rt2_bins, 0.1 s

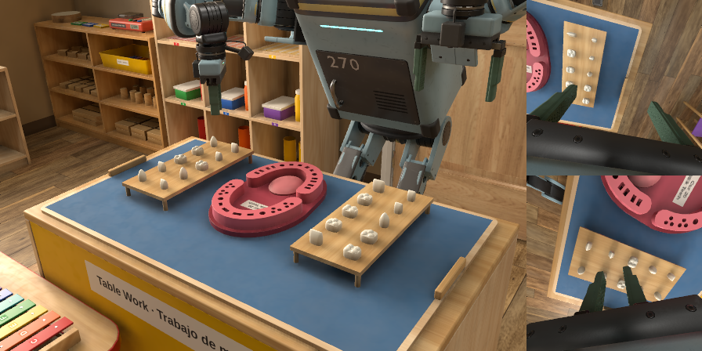R 459 -199 187, 1 0 -100, 82 57 1, 28. L 466 365 318, 0 0 -100, 0 100 0, 110. Base. Camera 1343 658 586, -70 -57 -43, -62 79 -5

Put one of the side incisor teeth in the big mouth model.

0 119 127 116 128 127 106 190 128 128 128 128 128 128 0 128 128 128
